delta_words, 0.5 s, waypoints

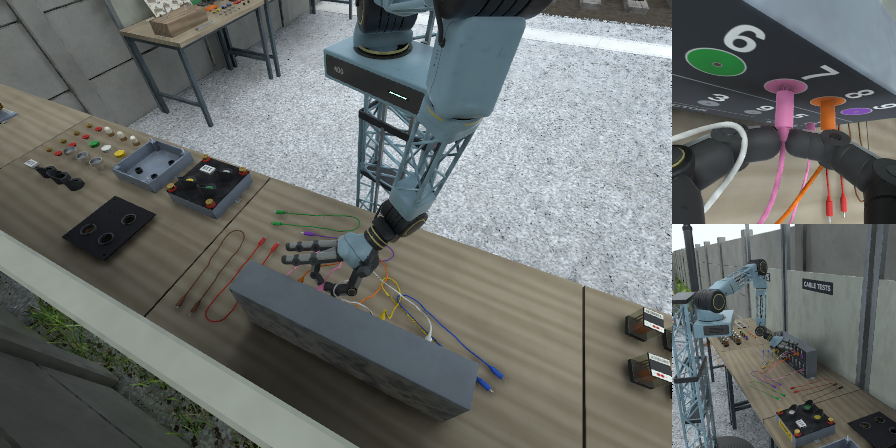R -60 705 363, -73 60 -34, -69 -63 36, 2, tips 0 -14 158, 30 120 162, 0 11 159, -30 122 159. Camera 855, -2 78 62, 100 3 0

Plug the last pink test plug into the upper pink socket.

R left 4 down 2 near 3 close 2t500519489i500490508m500474482r500485511
